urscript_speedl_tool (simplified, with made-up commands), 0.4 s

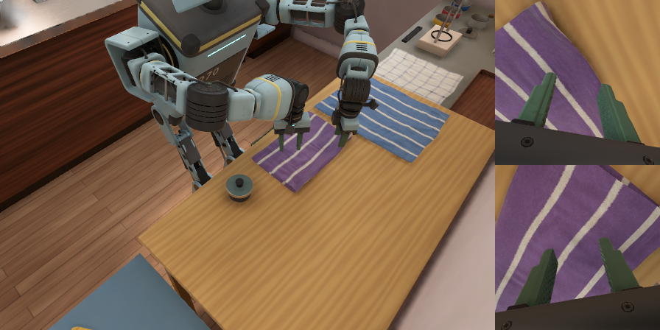R 152 815 739, 6 99 -13, -100 5 -5, 46. L 329 817 784, 1 100 2, 4 2 -100, 45. Base. Camera 1745, 1 78 63, 100 -1 0

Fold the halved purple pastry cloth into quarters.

right: speedl(in_tool([-0.103, 0.012, -0.018, 0.09, 0.10, -0.69]), a=5)
right: rq_move(148)
left: speedl(in_tool([-0.043, 0.045, -0.004, -0.01, 0.02, 0.71]), a=5)
left: rq_move(150)
set_base([0.000, 0.000, 0.000])
